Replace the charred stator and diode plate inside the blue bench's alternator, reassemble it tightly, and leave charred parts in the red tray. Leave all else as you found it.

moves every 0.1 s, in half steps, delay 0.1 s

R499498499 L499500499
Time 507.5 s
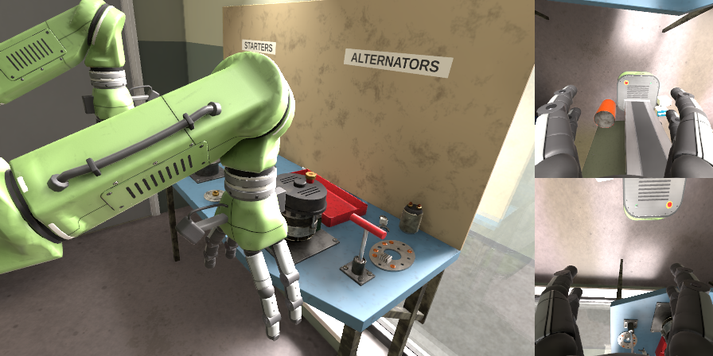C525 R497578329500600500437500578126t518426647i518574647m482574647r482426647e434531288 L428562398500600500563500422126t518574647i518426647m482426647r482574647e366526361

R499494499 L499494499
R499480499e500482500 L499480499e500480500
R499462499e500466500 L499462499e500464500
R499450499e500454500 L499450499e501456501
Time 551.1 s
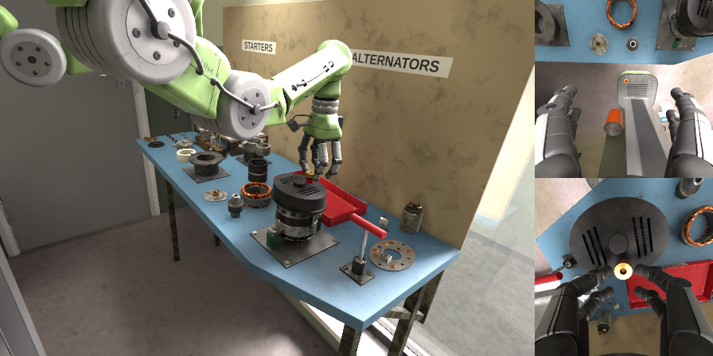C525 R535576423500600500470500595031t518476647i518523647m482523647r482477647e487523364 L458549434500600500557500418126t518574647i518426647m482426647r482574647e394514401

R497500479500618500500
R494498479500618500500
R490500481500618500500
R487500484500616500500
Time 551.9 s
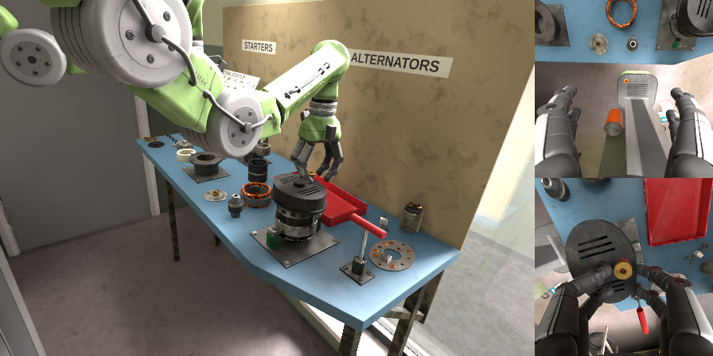C525 R533576418501600500595499530031t518476647i518523647m482523647r482477647e484528360 L458549434500600500557500418126t518574647i518426647m482426647r482574647e394514401

hold
R498498499
hold
Rt500506500i500495500m500495500r500506500
hold
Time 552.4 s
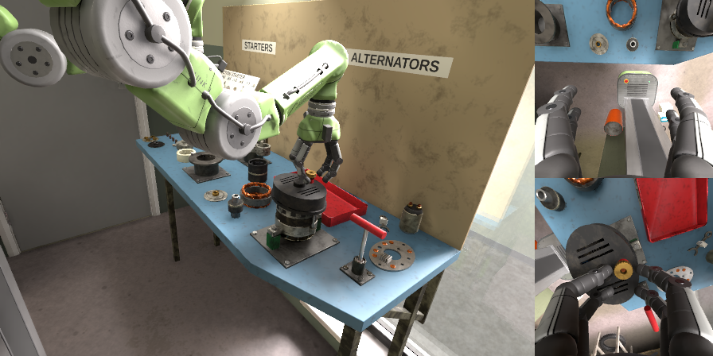C525 R532576417500600500597500523031t518477647i518523647m482523647r482477647e484529359 L458549434500600500557500418126t518574647i518426647m482426647r482574647e394514401

Rt500506500i500495500m500495500
Rt500501500i500495500m500495500r500505500
Rt500506497i500492497m500493497r500508497
Rt500512495i500484494m500486494r500515494
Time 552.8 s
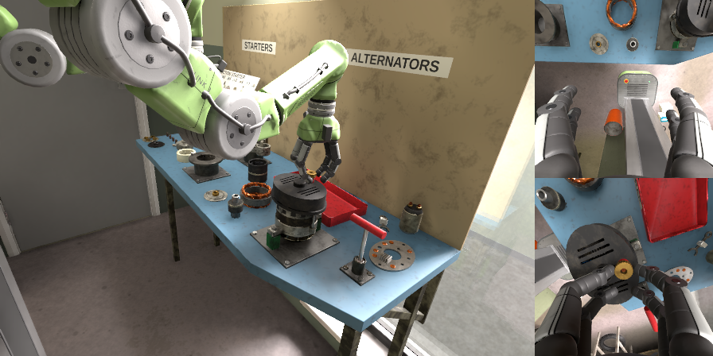C525 R532576417500600500597500524023t518481647i518519647m482517647r482483647e484529359 L458549434500600500557500418126t518574647i518426647m482426647r482574647e394514401

Rt500516493i500478490m500482491r500519491
Ri500479491m500486494r500514493
R501498498502484501500t500516494i500478491m500490496r500509496
R507496501502456501500
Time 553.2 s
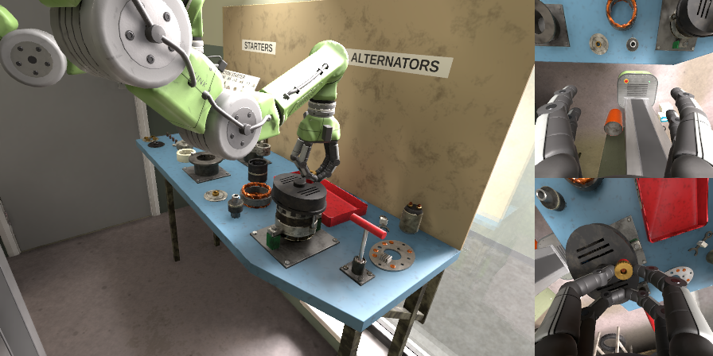C525 R532576417500600500597500524020t518482646i518518646m482506642r482495642e484529359 L458549434500600500557500418126t518574647i518426647m482426647r482574647e394514401

R510496503500426500500
R512496507501400498500
R511496512501386498500
R510496513501384498500
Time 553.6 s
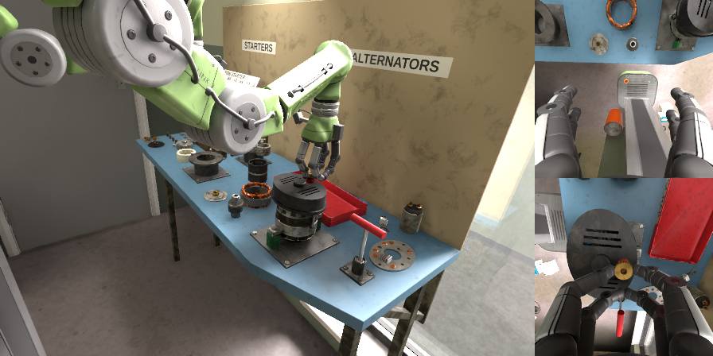C525 R534576419500600500568500573020t518482646i518518646m482506642r482494642e485527360 L458549434500600500557500418126t518574647i518426647m482426647r482574647e394514401

R506496515500382500500
R501496517500382500500
R499496517500382500500
R494496516501382498500
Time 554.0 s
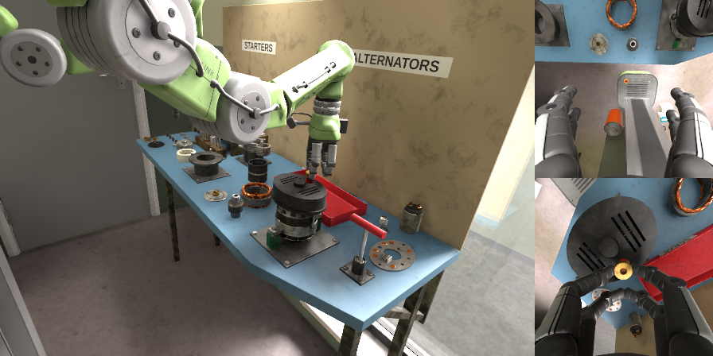C525 R536576422500600500490500600020t518482647i518518646m482506642r482494642e487524363 L458549434500600500557500418126t518574647i518426647m482426647r482574647e394514401

R490496515501382498500
R487498512500384500500
R485496511500382500500
R484496507500382500500
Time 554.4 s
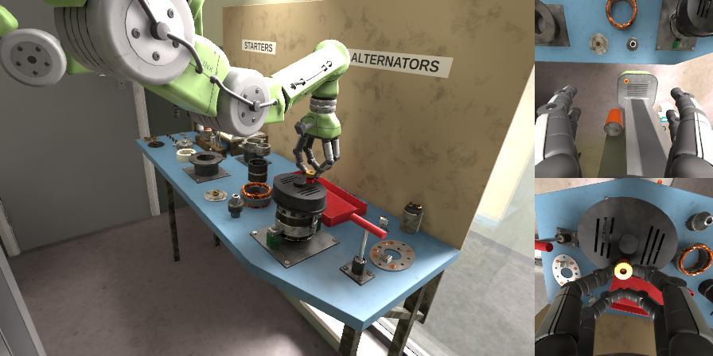C525 R534576425500600500419500559020t518482647i518518646m482506642r482494642e487522365 L458549434500600500557500418126t518574647i518426647m482426647r482574647e394514401

R482498503500382500500
R482496500500382500500
R481496495500382500500
R481498492500382500500
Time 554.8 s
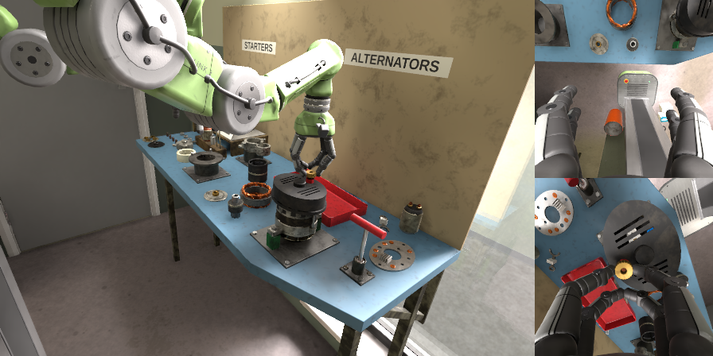C525 R530576426500600500402500478020t518483646i518518647m482506642r482494642e485521365 L458549434500600500557500418126t518574647i518426647m482426647r482574647e394514401

R483498489500382500500
R486496486500382500500
R490496484500382500500
R493498481500382500500
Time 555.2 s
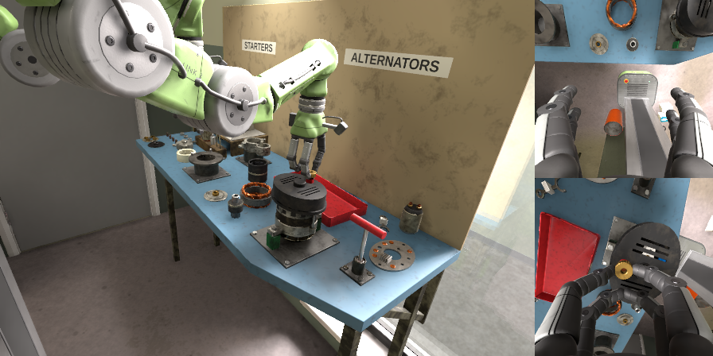C525 R527576424500600500451500413020t518483646i518518647m482506642r482494642e482521362 L458549434500600500557500418126t518574647i518426647m482426647r482574647e394514401

R495498481501382498500
R501498480501382498500
R505496481500382500500
R509496484500382500500m500492497r500508496
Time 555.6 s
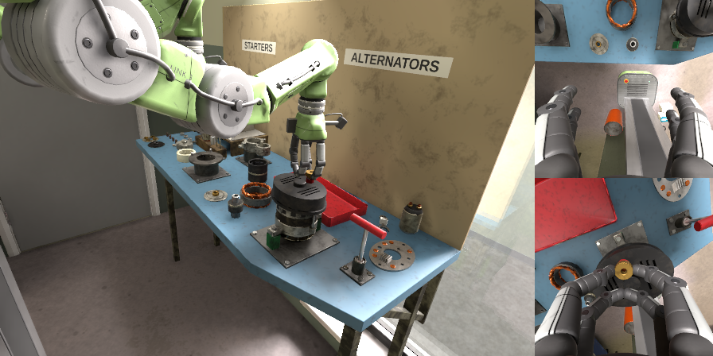C525 R527576420500600501533501406020t518483646i518518647m482506642r482494642e481521359 L458549434500600500557500418126t518574647i518426647m482426647r482574647e394514401

R510496485500382500500
R513496488501382498500
R515496492501390498500
R514496493498408499500t501514495i500479492m500493497r500507497
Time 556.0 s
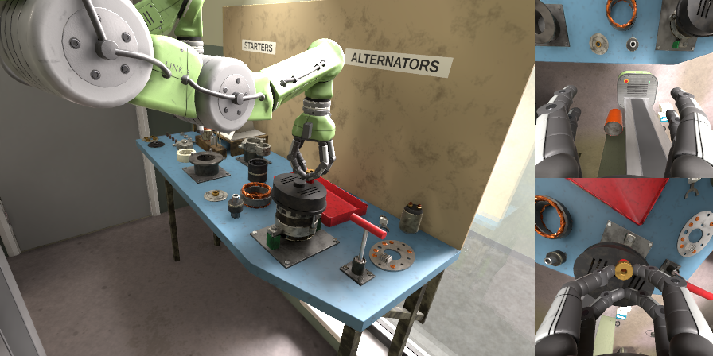C525 R530575418500600501592501462020t518483647i518518647m482506642r482494642e481518357 L458549434500600500557500418126t518574647i518426647m482426647r482574647e394514401

R508496496498438499500i500480492
R503498497500470500500m500494497
Ri500481492r500506497
R498500499t500513495i500482493m500495498
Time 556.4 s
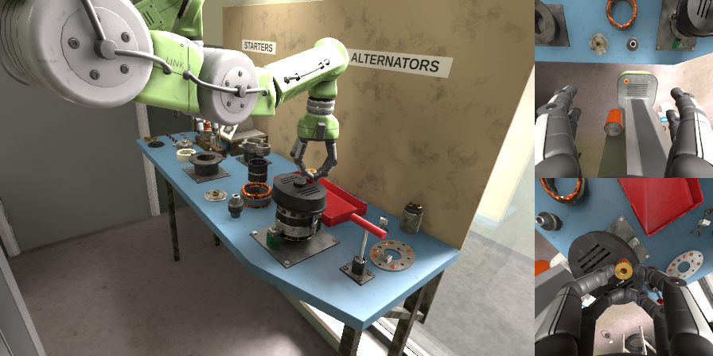C525 R531575417500600500600500499020t519482647i518518647m482506642r482494642e482516358 L458549434500600500557500418126t518574647i518426647m482426647r482574647e394514401

Ri500483493m500496498r500505498
Rt500512495
R498494499r500504498
R498488499
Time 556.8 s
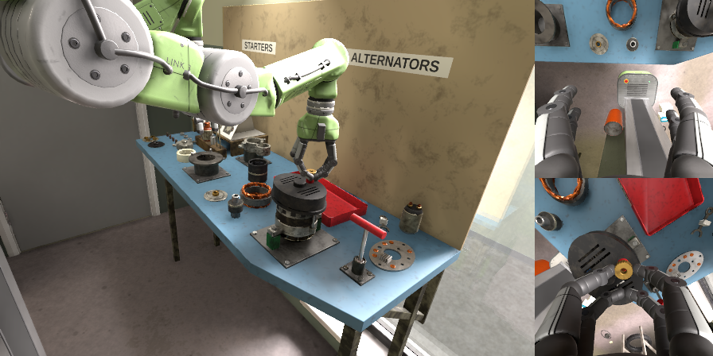C525 R531575417500600500600500499020t519482647i518518647m482506643r482494643e482516358 L458549434500600500557500418126t518574647i518426647m482426647r482574647e394514401

R498484499
R497484497t500513495i501482492m500495497r500506497
R498486496
Rt500514495i501481492m500494497r500507497
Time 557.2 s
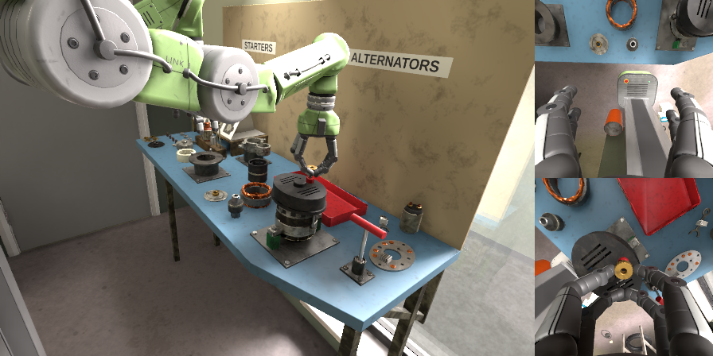C525 R531572417500600500600500499020t519482647i518518646m482506642r482494642e482515358 L458549434500600500557500418126t518574647i518426647m482426647r482574647e394514401

Rt500515494i501480491m500493497r500508496
Rt500516494i501478491m500492497r500509496
Ri501478491
R501496493500508500500i501479491
R504494483500524500500
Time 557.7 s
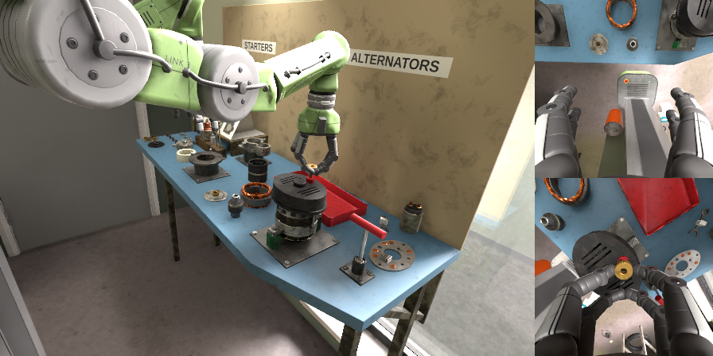C525 R531572417500600500600500498020t519482647i518518646m482506642r482495642e482515358 L458549434500600500557500418126t518574647i518426647m482426647r482574647e394514401

R511496462500548500500t500514494i501480492m500493497r500507497
R516502440500576500500i501481492m500494497r500506497
R522510424500598500500t500513495i501481493
R527516415500612500500i501482493
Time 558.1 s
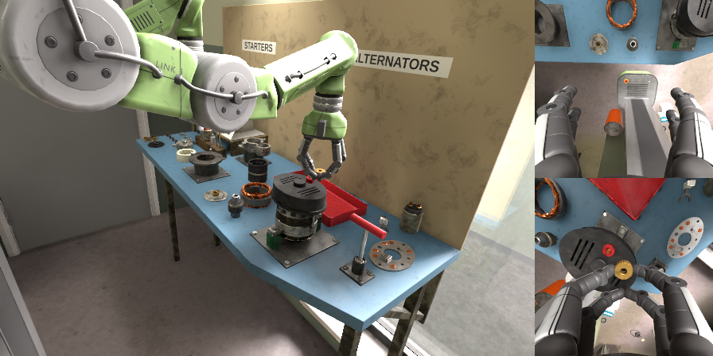C525 R534572408500600500591500458020t519482647i518518646m482506642r482494642e482517353 L458549434500600500557500418126t518574647i518426647m482426647r482574647e394514401

R527524413500616500500i501482493
R527532413497616500500i502481493
R525538414497616500500i502482493m500495498
R527544415498616499500i502482493
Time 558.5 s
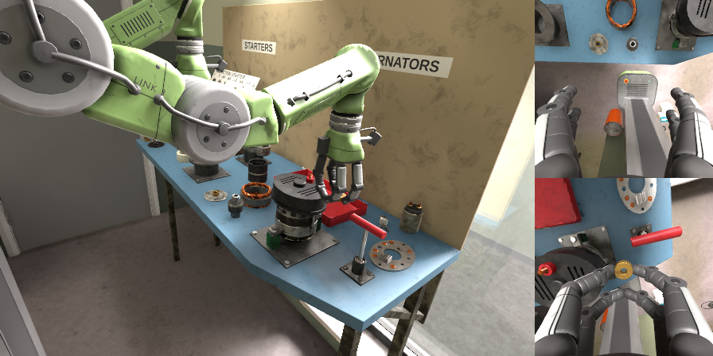C525 R540577390500600500530500404020t519482647i518518646m482506642r482494642e480524344 L458549434500600500557500418126t518574647i518426647m482426647r482574647e394514401

R525554417498612499500i502482493r500505498
R524564418500608500500i502482493
R517578436500586500500i502482493
R508596465498548499500i502482493
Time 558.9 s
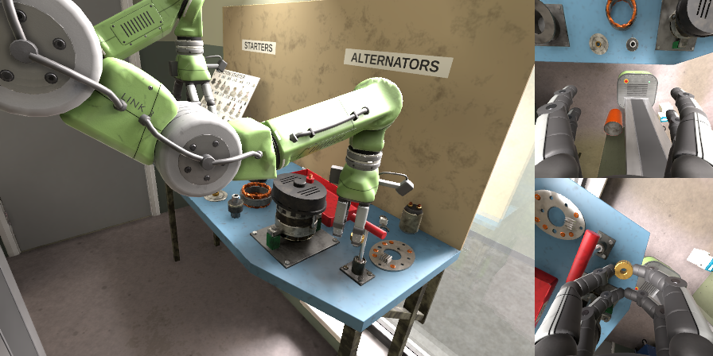C525 R545590374499600500453500412020t519483647i518518646m482506643r482494643e479531337 L458549434500600500557500418126t518574647i518426647m482426647r482574647e394514401

R502606488498518499500i502482493
R500604500i502482493
R499588502t499512495i502483493m500496498
R499564502500500497500i502483493
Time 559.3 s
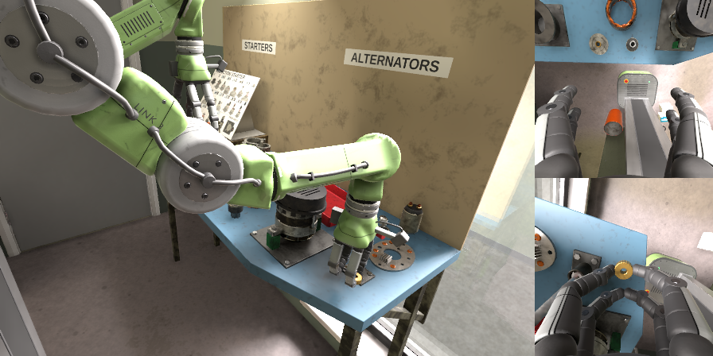C525 R547611371499600499441499419020t519483647i518518646m482506643r482494643e479535336 L458549434500600500557500418126t518574647i518426647m482426647r482574647e394514401

R497544500i502483493
R496528502t500513495i502482493m500495498
R497516500i502481493m500494497r500506497
R497506500i502481492
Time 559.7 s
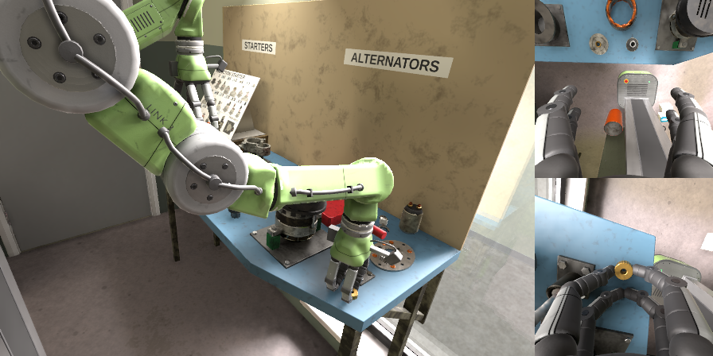C525 R546620371500600499441499420020t518483646i518518646m482507643r482494643e481536336 L458549434500600500557500418126t518574647i518426647m482426647r482574647e394514401

Ri502480492m500493497r500507497
Rt501514495i502480492
Ri502479491m500492496r500508496
R498504499t500507497i501489496m500496498r500504498
